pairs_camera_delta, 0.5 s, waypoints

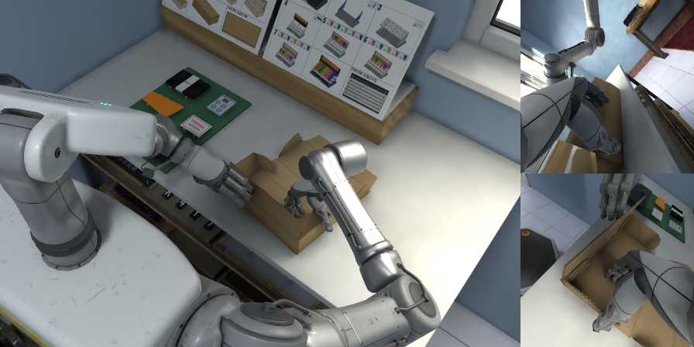R 118 117 1258, 15 82 55, -76 -26 59, 81, tips 10 -4 134, 24 93 136, 6 92 134, -11 89 131. L -76 54 1255, 45 54 71, -73 -23 64, 79, tips 11 -3 134, 24 -98 136, 6 -99 135, -11 -99 131. Base. Camera 1854, 1 -64 -77

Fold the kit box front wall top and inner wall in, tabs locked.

R: position x=+0 y=+3 z=+1 rotation rx=-0.4 ry=-0.1 rz=-0.1 grip=+23 thumb thumb_x=-1 thumb_y=-7 thumb_z=-2 index index_x=+1 index_y=+18 index_z=-2 middle middle_x=+0 middle_y=+21 middle_z=-1 ring ring_x=-1 ring_y=+24 ring_z=-1 | L: position x=+2 y=+0 z=+0 rotation rx=+0.0 ry=-0.5 rz=-1.5 grip=-1 thumb thumb_x=+0 thumb_y=+0 thumb_z=+0 middle middle_x=+0 middle_y=+0 middle_z=+0 ring ring_x=-1 ring_y=-2 ring_z=+0 | base forward=+0 left=+0 turn_left=+0.0
